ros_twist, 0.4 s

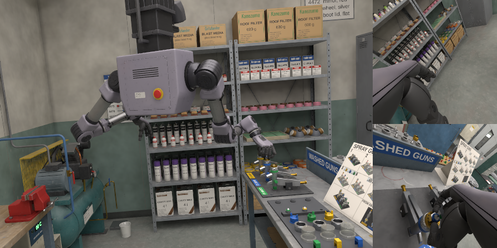R 522 -343 140, 1 3 -100, -41 -91 -3, 9, tips 14 29 108, 22 63 110, 5 45 64, -12 42 56, -28 40 51. L 401 362 283, 0 0 -100, -100 0 0, 96, tips 15 12 123, 26 -105 124, 5 -106 125, -16 -106 122, -40 -102 103. Base. Camera -1134 -683 583, 89 44 -13, 43 -90 -8

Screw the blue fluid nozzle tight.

right_twist: {linear: {x: 0.002, y: -0.008, z: 0.000}, angular: {x: 0.00, y: -0.01, z: 1.92}}
right_gripper: {position: 0.015}
right_thumb: {thumb_x: 0.000, thumb_y: -0.008, thumb_z: 0.000}
right_index: {index_x: 0.001, index_y: 0.009, index_z: 0.000}
right_middle: {middle_x: 0.000, middle_y: -0.003, middle_z: 0.004}
right_ring: {ring_x: 0.000, ring_y: -0.001, ring_z: 0.008}
right_little: {little_x: -0.001, little_y: -0.002, little_z: 0.004}
left_twist: {linear: {x: 0.000, y: 0.000, z: 0.000}, angular: {x: 0.00, y: 0.00, z: 0.00}}
left_gripper: {position: 0.096}
left_thumb: {thumb_x: 0.000, thumb_y: 0.000, thumb_z: 0.000}
left_index: {index_x: 0.000, index_y: 0.000, index_z: 0.000}
left_middle: {middle_x: 0.000, middle_y: 0.000, middle_z: 0.000}
left_ring: {ring_x: 0.000, ring_y: 0.000, ring_z: 0.000}
left_little: {little_x: 0.000, little_y: 0.000, little_z: 0.000}
cmd_vel: {linear: {x: 0.000, y: 0.000}, angular: {z: 0.000}}
